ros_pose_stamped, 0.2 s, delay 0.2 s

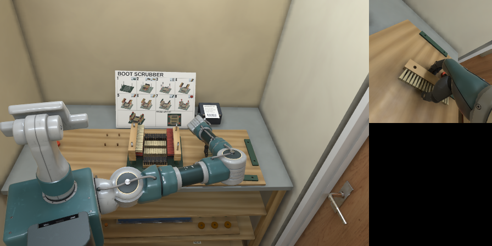R 349 -636 35, 0 1 -100, -28 -96 -1, 57, tips 15 11 125, 24 83 125, 6 83 125, -10 41 66, -21 39 59. Base. Camera -437 -106 996, 70 -32 -64, -36 -93 7
pose: {position: {x: 0.3489, y: -0.6358, z: 0.0347}, orientation: {x: -0.990, y: 0.140, z: 0.001, w: 0.003}}
gripper: {position: 0.0565}
thumb: {thumb_x: 0.0154, thumb_y: 0.0111, thumb_z: 0.1246}
index: {index_x: 0.0237, index_y: 0.0826, index_z: 0.1251}
middle: {middle_x: 0.0061, middle_y: 0.0826, middle_z: 0.1253}
ring: {ring_x: -0.0100, ring_y: 0.0406, ring_z: 0.0658}
little: {little_x: -0.0214, little_y: 0.0389, little_z: 0.0592}
base: {forward: 0.0000, left: 0.0000, turn_left: 0.000}

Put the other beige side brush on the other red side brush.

pose: {position: {x: 0.3482, y: -0.6361, z: 0.0427}, orientation: {x: -0.990, y: 0.140, z: 0.001, w: 0.003}}
gripper: {position: 0.0388}
thumb: {thumb_x: 0.0191, thumb_y: 0.0544, thumb_z: 0.1125}
index: {index_x: 0.0217, index_y: 0.0586, index_z: 0.1211}
middle: {middle_x: 0.0053, middle_y: 0.0603, middle_z: 0.1193}
ring: {ring_x: -0.0100, ring_y: 0.0405, ring_z: 0.0605}
little: {little_x: -0.0200, little_y: 0.0393, little_z: 0.0552}
